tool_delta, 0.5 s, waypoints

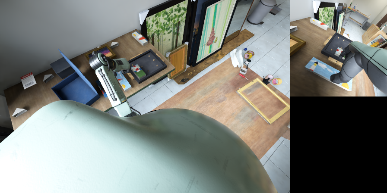R -160 711 534, -11 99 13, 83 3 55, 49, tips 19 9 149, 19 103 150, 8 52 90, -13 48 79. Base. Camera 799, 0 90 43, 100 0 0

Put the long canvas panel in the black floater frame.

R499484515501499500501t500500500m500500500r500500500 B500500500
